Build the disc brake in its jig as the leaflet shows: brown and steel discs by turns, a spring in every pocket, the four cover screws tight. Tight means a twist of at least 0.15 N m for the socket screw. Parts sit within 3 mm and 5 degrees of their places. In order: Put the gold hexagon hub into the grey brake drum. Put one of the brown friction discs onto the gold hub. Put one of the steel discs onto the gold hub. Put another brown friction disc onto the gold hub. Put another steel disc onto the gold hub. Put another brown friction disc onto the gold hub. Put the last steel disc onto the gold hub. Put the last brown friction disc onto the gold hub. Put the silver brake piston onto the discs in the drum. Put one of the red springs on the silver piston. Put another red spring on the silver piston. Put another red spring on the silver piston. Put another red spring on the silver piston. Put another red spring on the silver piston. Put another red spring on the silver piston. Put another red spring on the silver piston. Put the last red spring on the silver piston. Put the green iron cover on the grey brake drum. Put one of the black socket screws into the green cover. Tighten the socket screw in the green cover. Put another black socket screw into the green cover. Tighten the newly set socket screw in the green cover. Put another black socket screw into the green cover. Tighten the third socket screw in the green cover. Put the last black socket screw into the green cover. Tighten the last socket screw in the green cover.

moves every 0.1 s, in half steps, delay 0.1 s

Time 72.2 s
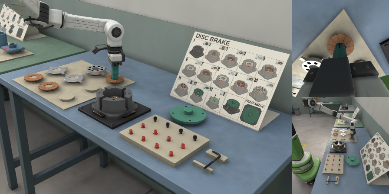C526 R471656624500600500527500404003e393577604

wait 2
R498488500
R498470498
R500446488
R504428468
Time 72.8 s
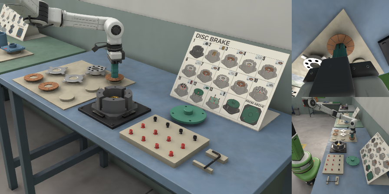C526 R471652623500600500528500404003e393576604

R505424446
R505436426e492480509
R505454412e499488506
R507470402
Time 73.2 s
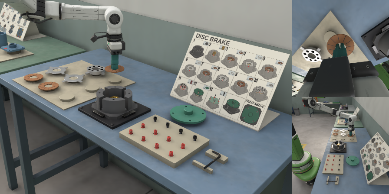C526 R472637611500600500528500404003e390571606

R508482396
R508490396
R506496395
R506498395e530518489
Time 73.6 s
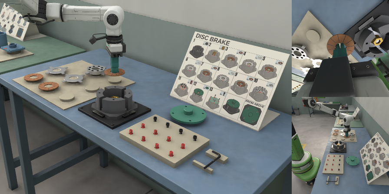C526 R474634589500600500528500404003e392573606

R506500395e537518488
R506502395e541522485
R506506397e544526481
R505508401
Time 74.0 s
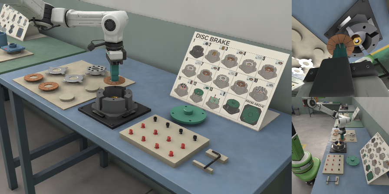C526 R475634567500600500528500404003e399578603

R505512424
R504520454
R501520482
R499510494
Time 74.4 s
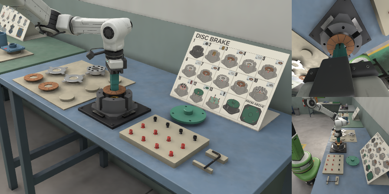C526 R476638553500600500528500404003e407583599

R500502498
hold
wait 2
R500508500
R500518502
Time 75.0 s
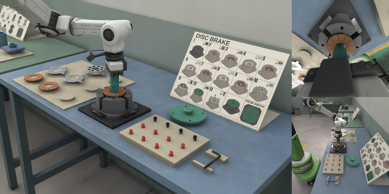C526 R476639553500600500527500404003e407584598

R500524502500498500500
R500526500
R500520498
R500512500
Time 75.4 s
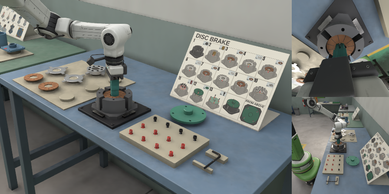C526 R476644553500600500528500404003e406586597

hold
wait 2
R500500500500500500495
hold
hold
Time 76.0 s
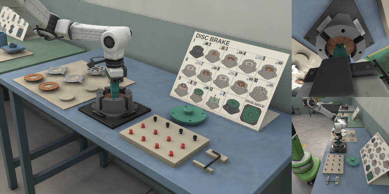C526 R476646553500600500528500404003e405586596

hold
hold
hold
hold
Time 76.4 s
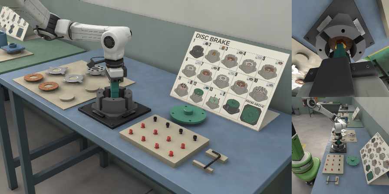C526 R476646553500600500528500404000e405586596

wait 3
R498478502
R492458509500502500500
R474452534500504500500
R453458561500506500500e437460534
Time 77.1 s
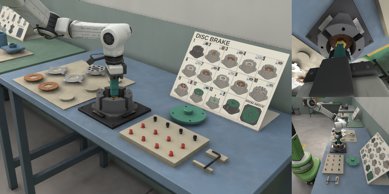C526 R475641554500600500528500404000e405585598

R439470581500508500500
R434482586500510502500
R434492588500510502500
R434496588500510500500
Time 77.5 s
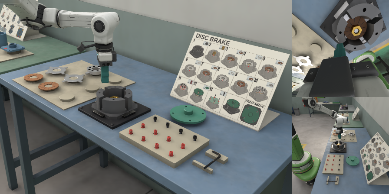C526 R464635569500600500522500403000e389577604

R432498588500510500500e408462502
R434498588500510500500e415458499
R434500588500510500500
R434500586500508500500
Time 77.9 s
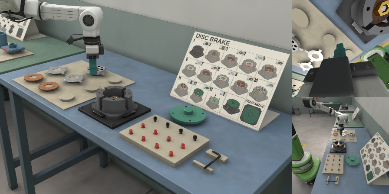C526 R450634588500600500515500401000e369569604

R434504588500508500500
R434508588500510500500
R434518586500510500500
R437528582502508500500
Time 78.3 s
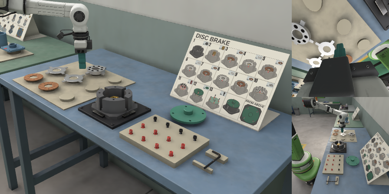C526 R435635607500600500508499400000e354563601

R445546572502508500500e476500486
R455560557500506500500
R474554534500504500500
R490540512
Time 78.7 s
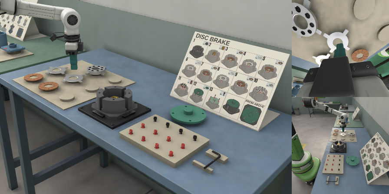C526 R424645622500600500502499400000e348564597

R500522502
R500512498
R500504500
R500502500
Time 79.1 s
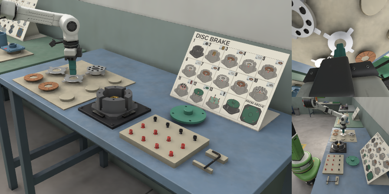C526 R422651623500600500501500400000e348567596

hold
hold
hold
R500510500
R500520500
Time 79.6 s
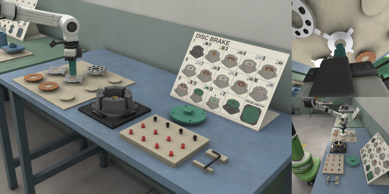C526 R422651624500600500502500400000e349567596

R502522500
R502516500
R500510500
hold
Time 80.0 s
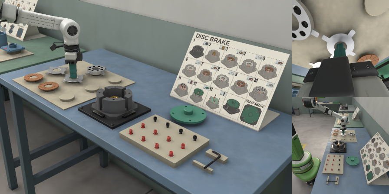C526 R423655624500600500502500400000e350569596

hold
hold
R500500500500500500516
hold
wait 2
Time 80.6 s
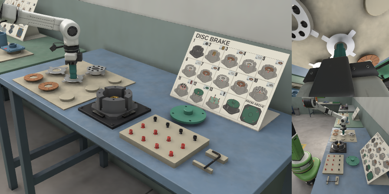C526 R423656624500600500502500400002e350570595

hold
hold
R500488498
R501466496
R508442487
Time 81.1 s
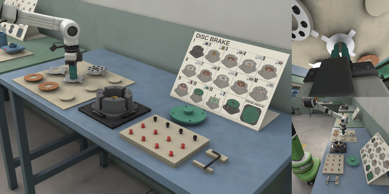C526 R423655624500600500501500400013e350569595

R524426470e499464516
R539424450e508464522
R551438432
R559458421
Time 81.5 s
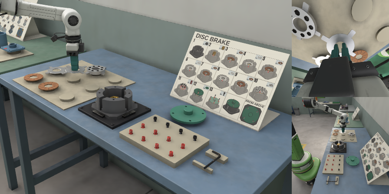C526 R427641618500600500502500400013e349563598

R563472416
R566484414
R566492412e568518520
R566496412
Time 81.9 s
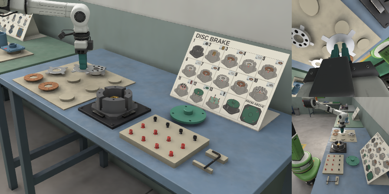C526 R440635600500600500502500400013e358564602

R566498412
R566498412
R566498412
R564500412e600526499
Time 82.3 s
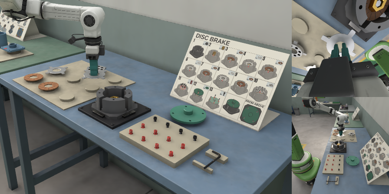C526 R454634582500600500502500400013e375570605

R565502410e602524496
R564504412
R563506416
R550512434
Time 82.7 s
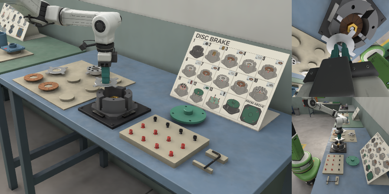C526 R468635563500600500502500400013e397576604

R530520458
R513520482
R505512495
hold
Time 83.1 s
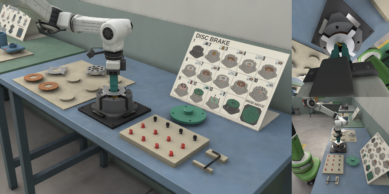C526 R476639553500600500502500400013e408580600

hold
hold
R500502498
R500508498
